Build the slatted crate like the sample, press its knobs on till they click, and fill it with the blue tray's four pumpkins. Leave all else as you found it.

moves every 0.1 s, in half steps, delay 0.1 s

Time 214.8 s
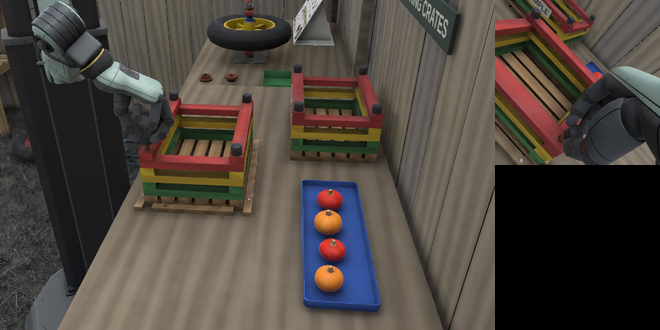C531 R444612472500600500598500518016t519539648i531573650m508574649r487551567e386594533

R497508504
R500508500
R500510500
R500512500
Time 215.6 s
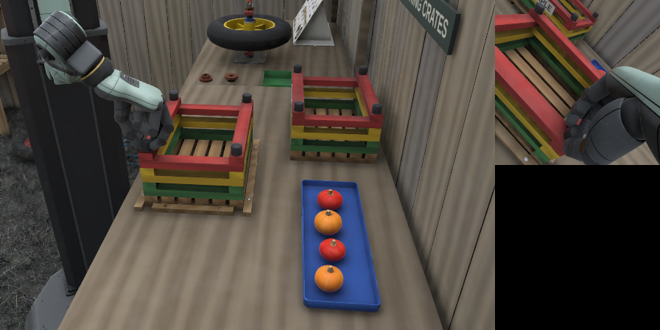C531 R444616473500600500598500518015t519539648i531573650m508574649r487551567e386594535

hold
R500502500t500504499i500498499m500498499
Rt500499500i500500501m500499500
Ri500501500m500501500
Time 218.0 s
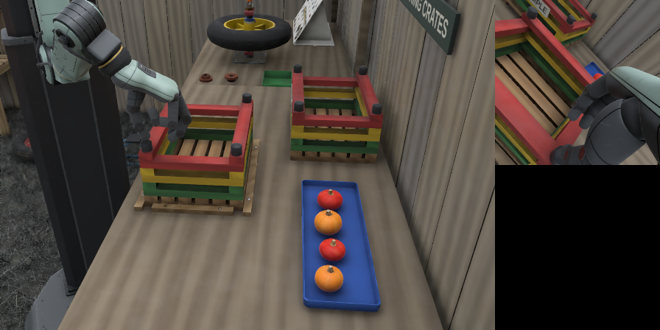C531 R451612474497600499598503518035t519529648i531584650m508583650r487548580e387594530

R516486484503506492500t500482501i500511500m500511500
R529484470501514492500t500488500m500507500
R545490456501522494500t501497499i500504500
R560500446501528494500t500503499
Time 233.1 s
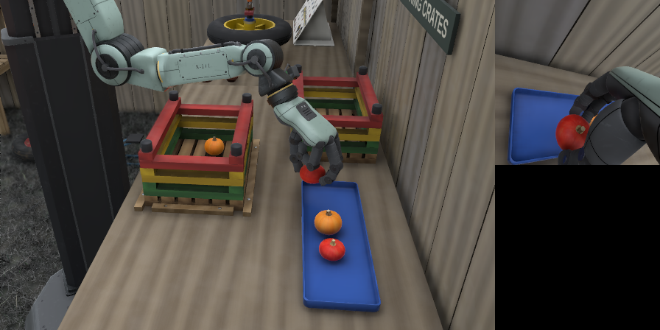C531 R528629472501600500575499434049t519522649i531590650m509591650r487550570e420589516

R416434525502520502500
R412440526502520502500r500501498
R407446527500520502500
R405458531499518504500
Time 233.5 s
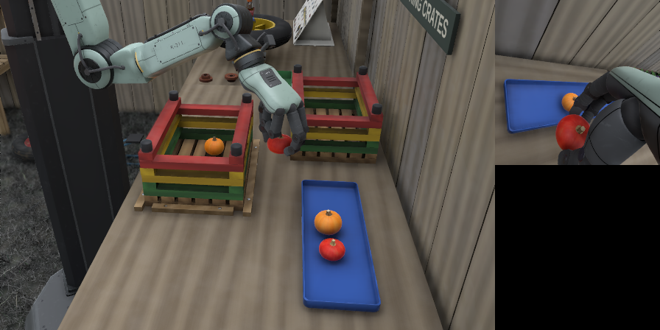C531 R509615478502600500565499424049t519522649i531590650m509591650r487551568e408592521

R401470532501518504500
R402490535502518502500
R406510537502518502500
R416534539502516502500
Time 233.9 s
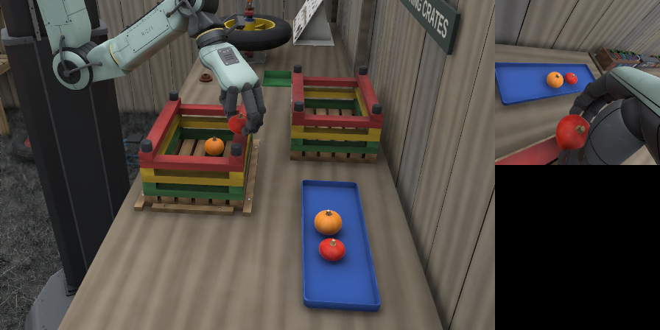C531 R491610484501600500555499417049t519522649i531590650m509591650r487551567e396594525

R432556537500514502500
R453576534500510502500
R473588531502508502500
R490590525502506502500
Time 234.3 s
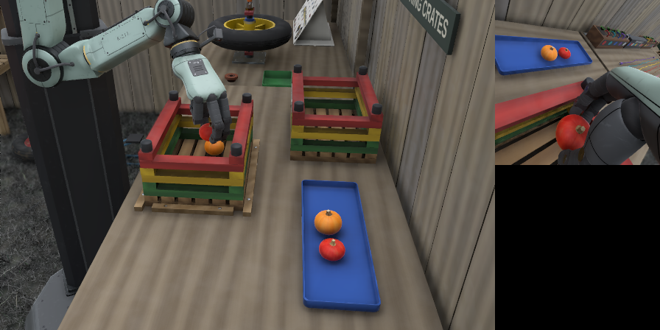C531 R475624493501600500546500411049t519522649i531590650m509591650r487551567e375593528

R501586520500504502500
R506570515500502500500
R507550511
R505526505
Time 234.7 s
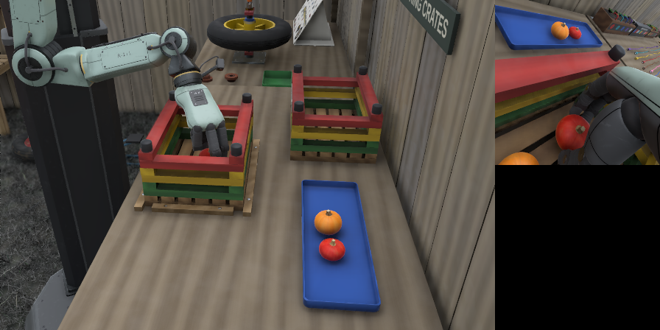C531 R476641497500600500543500410049t519522649i531590650m509591650r487551567e373593527

hold
R500500500
hold
R500500500500502500500t501509498i499496499m499496499
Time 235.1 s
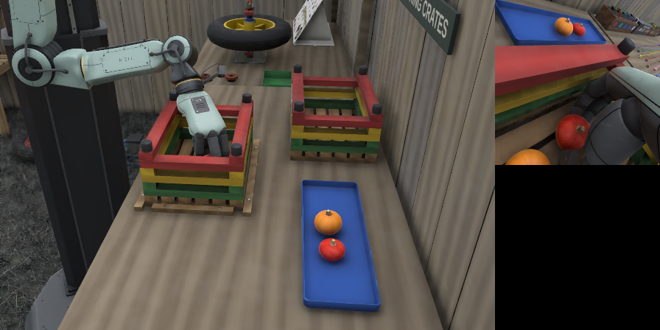C531 R476643497500600500543500410049t519522649i531590650m509591650r487551567e373593527

Rt501504500i500498500m500498500
Rt500499500i500501500m501500500
Rm500501500
Rt500499500i500501500m500501500
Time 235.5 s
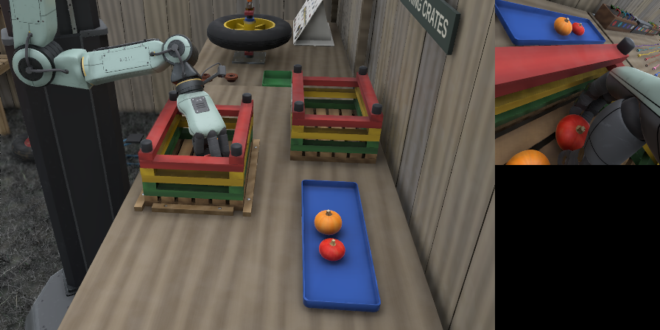C531 R476643497500600500542500409052t519521649i531591650m509592650r487551567e373593527

R496480497i500501500m500501500
R489452490t500498500i500503500m500503500
R488430484t500494500i500506500m500506500r500499502
R495416481t500494500i500506500m500506500r500498506
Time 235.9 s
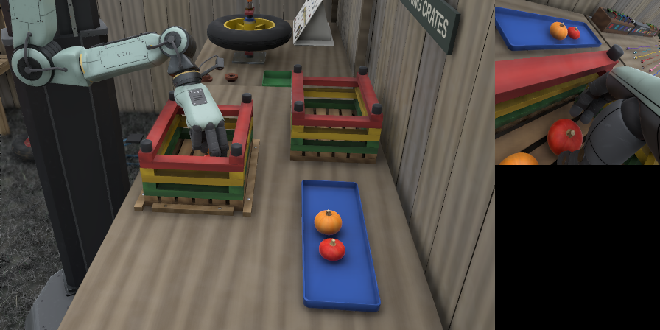C531 R475636496500600500542500409055t519519649i531593650m509594650r487551567e373593528

R512412475m500503500
R529412470500498502500r500499507
R549422465500494502500r500499507
R564434459500492500500r500499506
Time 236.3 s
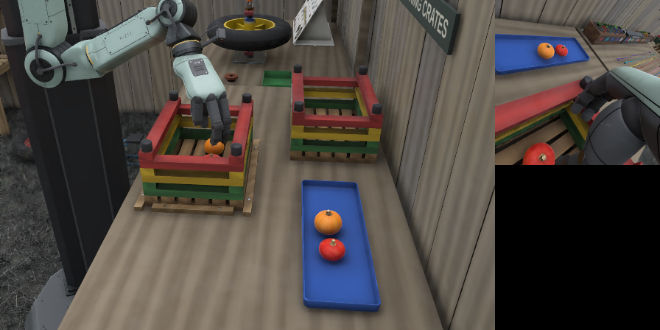C531 R478617490500600501544500410065t519514649i531598650m509598650r487549575e381594528

R575454452500492500500
R584474445500492500500
R587496442498490500500r500500501
R587512440498490500500
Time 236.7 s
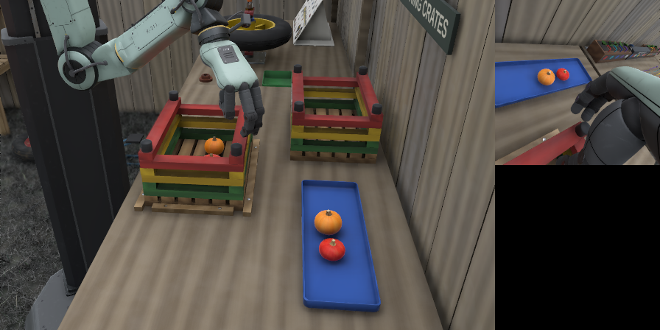C531 R498608477500600501550501414065t519514649i531598650m509598650r487548579e406592522

R585528441498490498500
R583538441498490498500
R579548440498490498500
R577552442498490498500
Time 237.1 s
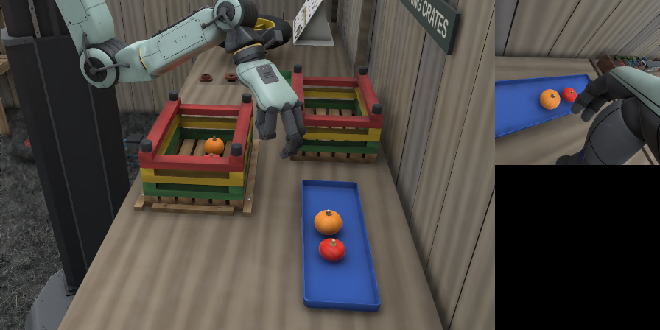C531 R514615466499600501556501417065t519514649i531598650m509598650r487548580e417590516

R574558446500490498500
R572560446499490496500
R567558451499492496500
R558552458498494498500
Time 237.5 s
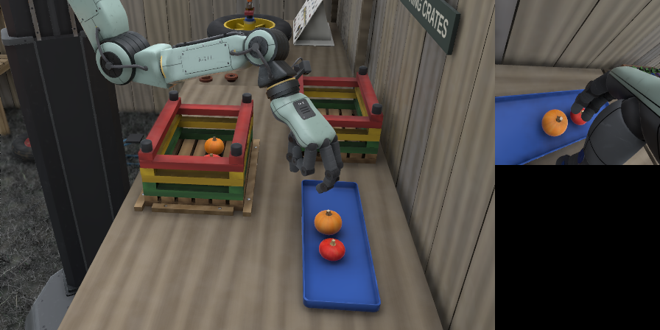C531 R532628452499600501563501422065t519514649i531598650m509598650r487548580e432582507

R543540470
R527530480499498496500
R514518490
R504506499
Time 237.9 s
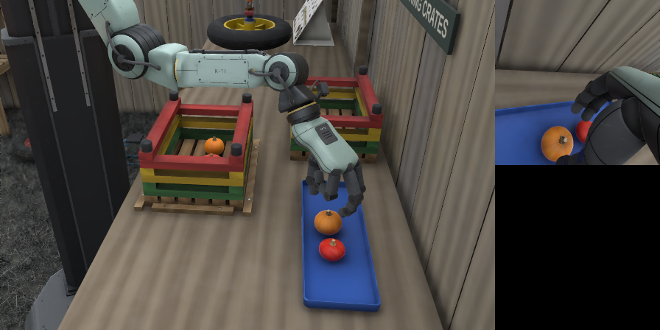C531 R539635446500600501565501424065t519514649i531598650m509598650r487548580e438579503

hold
R500502502500500500500
hold
hold
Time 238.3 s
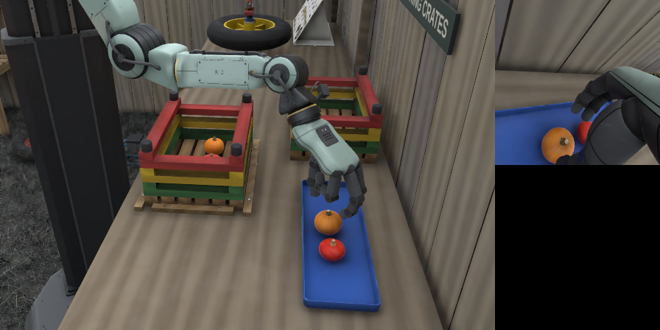C531 R539635447500600500565500424065t519514649i531598650m509598650r487548580e438578503

R498510500
R496524499
R496542499
R496556497
